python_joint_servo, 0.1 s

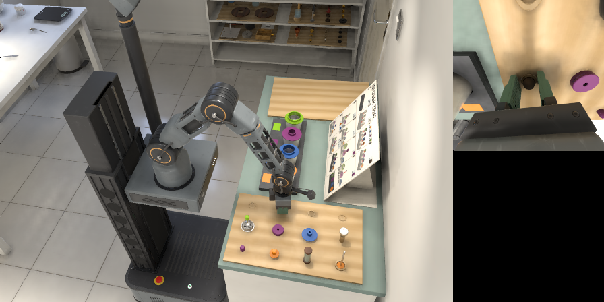R joints 3 37 113 0 29 -14, 477 -26 28, 0 0 -100, 19 -98 0, 30. Torso joints 480. Base. Camera 566 -885 1268, -21 65 -73, 97 23 -8
arm.servo_j([0.060, 0.654, 1.970, -0.006, 0.513, -0.241])
arm.gripper.move(0.030)
torso.move(0.480)
base.move(0.000, 0.000, 0.000)

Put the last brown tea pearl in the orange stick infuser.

arm.gripper.move(0.019)
